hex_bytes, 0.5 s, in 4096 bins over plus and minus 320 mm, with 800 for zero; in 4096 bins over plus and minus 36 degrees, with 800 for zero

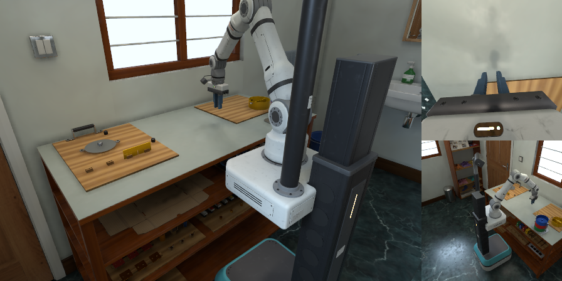R 34 435 1320, 0 100 1, -66 0 76, 20. Base. Camera 541, 0 43 90, 100 1 0

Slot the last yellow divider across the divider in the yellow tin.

B597C580A800800800D07800800800
